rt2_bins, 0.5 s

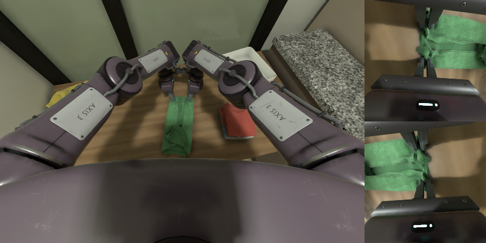R 578 -38 16, -20 18 -96, 98 -6 -21, 6. L 577 54 16, -23 -16 -96, -97 5 22, 7. Base. Head 0 64. Camera 117 0 672, 43 0 -90, 0 -100 0

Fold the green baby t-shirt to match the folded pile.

0 128 127 129 128 128 128 239 128 128 129 128 128 128 239 128 128 128 128 128
